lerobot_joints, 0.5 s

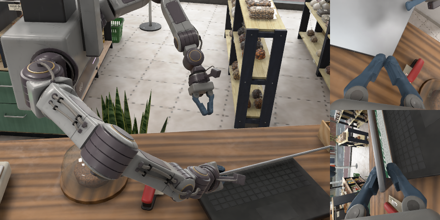R joints 88 50 46 92 -13 -14 132, 465 -161 191, 44 73 -52, 30 -66 -69, 6. L joints 111 32 37 107 -3 -4 99, 429 58 253, 28 -69 -66, -91 -42 6, 0. Torso joints 820. Base. Camera 359 -947 922, -5 83 -55, 100 6 0
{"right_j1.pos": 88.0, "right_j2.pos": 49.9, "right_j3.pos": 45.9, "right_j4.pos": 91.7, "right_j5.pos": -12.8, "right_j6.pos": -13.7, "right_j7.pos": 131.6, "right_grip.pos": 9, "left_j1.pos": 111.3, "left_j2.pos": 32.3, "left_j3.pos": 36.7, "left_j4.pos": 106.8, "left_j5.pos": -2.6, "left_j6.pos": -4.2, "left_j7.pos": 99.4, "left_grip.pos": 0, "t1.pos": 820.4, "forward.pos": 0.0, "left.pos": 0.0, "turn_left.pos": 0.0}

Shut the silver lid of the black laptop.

{"right_j1.pos": 84.8, "right_j2.pos": 45.5, "right_j3.pos": 48.4, "right_j4.pos": 109.0, "right_j5.pos": -14.3, "right_j6.pos": 15.4, "right_j7.pos": 132.4, "right_grip.pos": 0, "left_j1.pos": 111.3, "left_j2.pos": 32.4, "left_j3.pos": 36.7, "left_j4.pos": 106.8, "left_j5.pos": -2.7, "left_j6.pos": -4.2, "left_j7.pos": 99.3, "left_grip.pos": 0, "t1.pos": 820.4, "forward.pos": -0.1, "left.pos": 0.0, "turn_left.pos": 0.0}
